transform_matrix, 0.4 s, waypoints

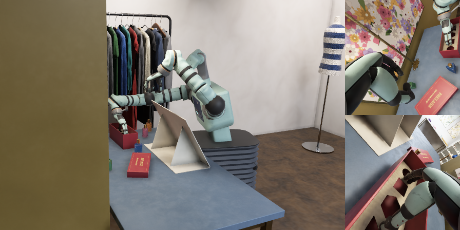R 593 23 53, -1 2 -100, -31 95 2, 81, tips 13 -14 101, 18 93 102, 4 93 103. L 461 342 360, 0 0 -100, -94 34 0, 11, tips 15 -23 90, 14 -56 92, 5 -36 62. Base. Camera 670 1953 707, -18 -95 -27, -98 18 3
right matrix: -0.949 -0.315 -0.006 0.593 -0.315 0.949 0.023 0.023 -0.001 0.024 -1.000 0.053; gripper: 0.081; thumb: 0.013 -0.014 0.101; index: 0.018 0.093 0.102; middle: 0.004 0.093 0.103
left matrix: -0.340 -0.940 0.001 0.461 -0.940 0.340 -0.004 0.342 0.003 -0.002 -1.000 0.360; gripper: 0.011; thumb: 0.015 -0.023 0.090; index: 0.014 -0.056 0.092; middle: 0.005 -0.036 0.062
base: 0.000 0.000 0.000

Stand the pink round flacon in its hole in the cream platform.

right matrix: -0.949 -0.315 -0.007 0.591 -0.315 0.949 0.021 0.021 0.000 0.022 -1.000 0.117; thumb: 0.013 -0.013 0.102; index: 0.018 0.091 0.103; middle: 0.004 0.091 0.104
left matrix: -0.340 -0.940 0.001 0.460 -0.940 0.340 -0.004 0.342 0.003 -0.002 -1.000 0.360; thumb: 0.014 -0.023 0.091
